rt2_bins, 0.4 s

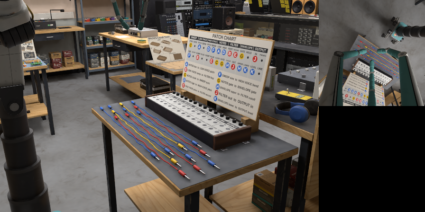R 329 -446 518, 0 0 -100, 0 100 0, 38, tips 0 -26 200, 22 13 200, -22 13 200. Base. Camera -151 -1310 607, 51 79 -34, 84 -55 -2

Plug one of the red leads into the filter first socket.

0 128 128 128 128 128 128 198 128 128 128 128 128 128 128 128 128 171 162 113
